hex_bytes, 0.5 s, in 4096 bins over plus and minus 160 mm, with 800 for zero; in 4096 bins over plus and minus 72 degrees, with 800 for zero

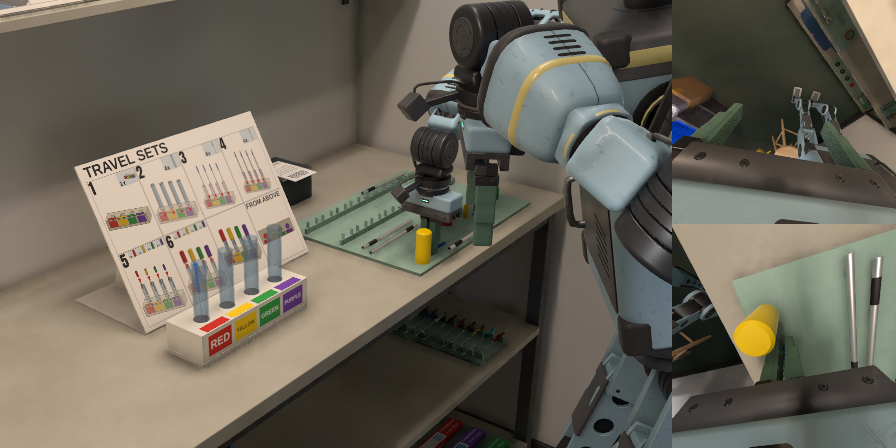R 191 787 1704, 0 100 0, -78 0 63, 5. L 169 426 1016, 0 100 0, 6 0 100, 110. Base. Camera 807, 0 40 92, 100 -1 0

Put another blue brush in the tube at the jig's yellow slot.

8938E441876381981EFFF800800800800800800000800800800
